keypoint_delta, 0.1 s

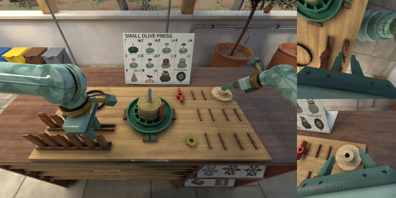R 421 437 486, -25 77 60, 92 0 38, 75. L -181 382 201, 0 100 -1, 0 -1 -100, 26. Base. Head 0 48. Camera 552, 0 74 67, 100 0 0

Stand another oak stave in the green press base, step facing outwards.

R500500500 L500508501500501499500501499 B500500500
